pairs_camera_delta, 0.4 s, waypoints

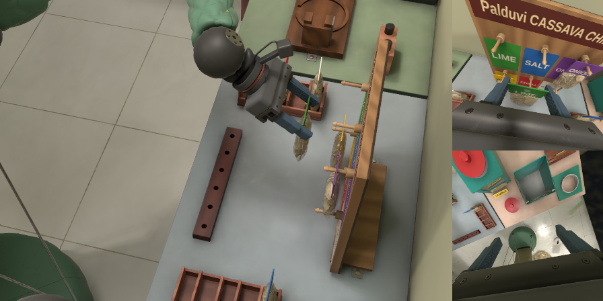R -144 280 689, 0 58 81, -43 74 -52, 110. L 150 -62 1203, 78 51 37, -25 79 -56, 69. Base. Camera 1950, -1 -58 -81

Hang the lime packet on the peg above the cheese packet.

R: position x=+0 y=+0 z=+0 | L: position x=+48 y=-64 z=+23 rotation rx=+0.1 ry=+0.1 rz=-0.1 grip=-1 | base forward=+0 left=+0 turn_left=+0.0
